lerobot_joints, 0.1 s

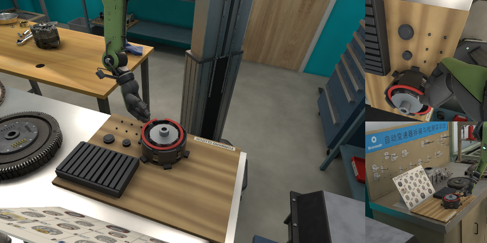R joints -59 43 71 34 -147, 99 -457 98, 95 24 -18, -18 -3 -98, 7, tips 15 32 124, 15 66 126, 7 43 73, -10 40 65. Torso joints 912. Base. Camera 654 -703 617, -61 44 -66, 53 84 7
{"j1.pos": -59.4, "j2.pos": 43.5, "j3.pos": 70.8, "j4.pos": 34.3, "j5.pos": -147.4, "grip.pos": 8, "thumb_x.pos": 14.6, "thumb_y.pos": 32.4, "thumb_z.pos": 124.4, "index_x.pos": 14.7, "index_y.pos": 66.2, "index_z.pos": 126.0, "middle_x.pos": 6.6, "middle_y.pos": 43.1, "middle_z.pos": 73.3, "ring_x.pos": -9.8, "ring_y.pos": 40.2, "ring_z.pos": 65.5, "t1.pos": 911.6, "forward.pos": 0.0, "left.pos": 0.0, "turn_left.pos": 0.0}

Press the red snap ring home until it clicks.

{"j1.pos": -59.3, "j2.pos": 43.4, "j3.pos": 70.7, "j4.pos": 34.4, "j5.pos": -147.4, "grip.pos": 5, "thumb_x.pos": 14.5, "thumb_y.pos": 31.7, "thumb_z.pos": 124.3, "index_x.pos": 15.1, "index_y.pos": 61.9, "index_z.pos": 125.9, "middle_x.pos": 6.5, "middle_y.pos": 43.2, "middle_z.pos": 73.6, "ring_x.pos": -9.8, "ring_y.pos": 40.0, "ring_z.pos": 65.4, "t1.pos": 911.8, "forward.pos": -0.1, "left.pos": 0.0, "turn_left.pos": 0.0}
